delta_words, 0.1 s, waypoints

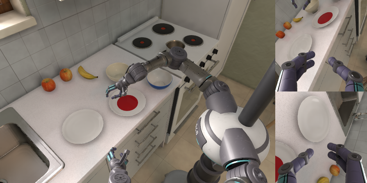R -127 641 584, -73 67 -16, -66 -74 -10, 20, tips 0 -17 96, 8 15 96, -8 15 96. L -75 647 313, -12 53 84, 83 52 -21, 20, tips 0 16 96, 8 -15 97, -8 -15 97. Camera 812, 0 72 69, 100 1 0

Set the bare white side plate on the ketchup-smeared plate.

R left 35 down 34 near 23 tipaway 1 ccw 1 close 7t500501500i500501500m500501500 L left 18 down 18 away 6 tipnear 4 cw 3 tipleft 8 close 1t500499500i500500500m500500500
